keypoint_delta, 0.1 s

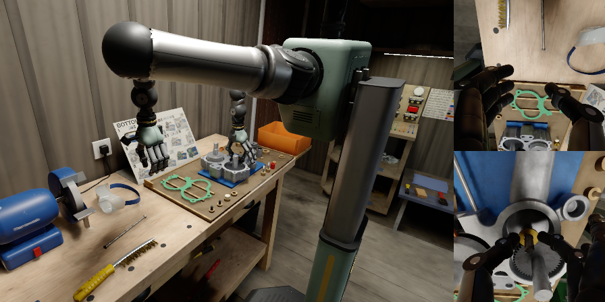R 74 529 1136, 5 100 -1, 92 -4 -38, 23, tips 0 -22 145, 23 84 143, 0 18 147, -23 82 143. L -237 400 760, 1 100 0, -79 1 61, 42, tips 0 31 144, 23 -30 146, 0 -29 146, -23 -29 146. Base. Camera 632, 2 40 92, 100 -4 0

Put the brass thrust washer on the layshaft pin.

R500503500515499495487500506t500507498i500500500m500491497r500500500 L500500500497500503504500498t500501500i500500500m500500500r500500500 B500500500
